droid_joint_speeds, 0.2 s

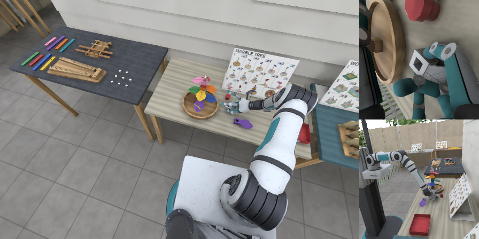R joints 20 78 71 -115 -60 -107, 680 -11 745, 22 75 -62, -70 -31 -64, 85, tips 0 -107 138, 24 -8 147, -12 -17 93, -15 19 148, -97 -31 140. Torso joints 721. Camera 7 200 1649, 47 11 -88, 23 -97 0

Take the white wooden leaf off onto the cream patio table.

[-0.01, 0.01, -0.01, 0.00, 0.00, 0.01, 0.55, 0.000, 0.000, 0.000, 0.000, 0.000, 0.000, 0.000, 0.000, 0.000, 0.000, 0.000, 0.000, 0.000, 0.000, 0.000, 0.000]
